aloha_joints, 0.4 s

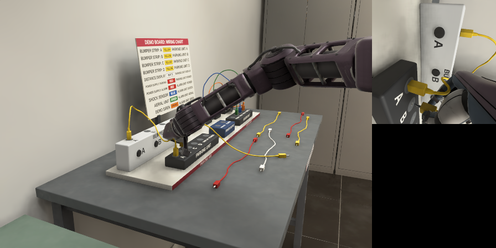R joints 81 76 -115 72 25 -61 48, 401 -675 83, -41 -70 -59, 86 -51 1, 3, tips 13 27 104, 13 48 105, 5 38 53, -8 35 47, -18 35 43. Torso joints 672. Base. Camera 447 273 396, -6 -96 -26, -100 7 -1
[1.422, 1.327, -2.013, 1.257, 0.440, -1.059, 0.835, 0.04, 0.013, 0.027, 0.104, 0.013, 0.048, 0.105, 0.005, 0.038, 0.053, -0.008, 0.035, 0.047, -0.018, 0.035, 0.043, 0.672, 0.000, 0.000, 0.000]

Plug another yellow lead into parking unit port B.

[1.397, 1.311, -2.016, 1.237, 0.437, -1.045, 0.859, 0.00, 0.014, 0.040, 0.100, 0.015, 0.036, 0.101, 0.005, 0.038, 0.053, -0.009, 0.034, 0.047, -0.018, 0.035, 0.043, 0.672, 0.000, 0.000, 0.000]
